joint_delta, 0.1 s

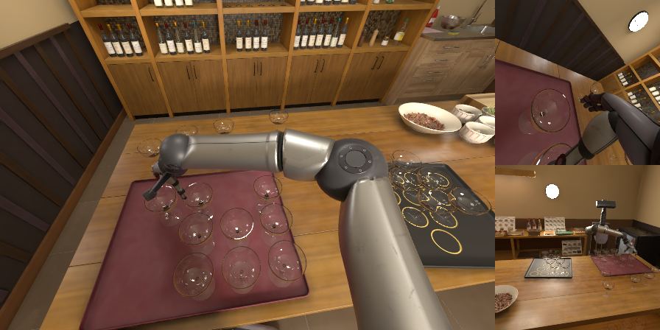R joints 113 -5 77 85 -87 -47 37, 425 264 1073, 0 0 -100, 54 84 0, 81, tips 12 -19 98, 18 97 99, 3 97 101, -10 98 97. Torso joints 825. Base. Camera 131 10 1498, 68 9 -72, 13 -99 0

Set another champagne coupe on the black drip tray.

R479432516447511503456500t500500500i500500500m500500500r500500501 B500500500
